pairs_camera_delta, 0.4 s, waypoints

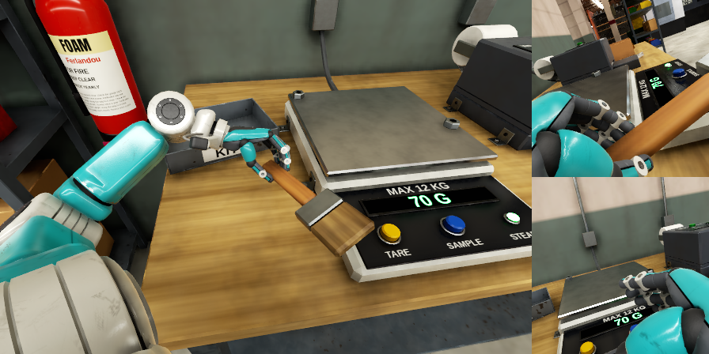R 234 71 139, -73 -16 66, 55 -71 44, 63, tips 10 -8 81, 14 69 82, 3 70 83, -8 70 80, -19 69 68. L 17 -9 368, 55 82 18, -82 57 -8, 17, tips 10 -17 82, 13 -44 83, 2 -44 82, -8 -43 80, -18 -42 72. Head 46 42. Camera 335, 0 -74 -68

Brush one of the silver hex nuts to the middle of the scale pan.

R: position x=+0 y=+0 z=+0 rotation rx=+0.1 ry=+0.0 rz=+0.0 | L: position x=+78 y=-40 z=-10 rotation rx=-10.9 ry=+0.6 rz=-13.1 grip=-15 thumb thumb_x=+0 thumb_y=-19 thumb_z=-6 index index_x=+0 index_y=+10 index_z=-3 middle middle_x=+0 middle_y=+5 middle_z=-2 ring ring_x=+0 ring_y=+3 ring_z=+0 little little_x=+1 little_y=+1 little_z=+0
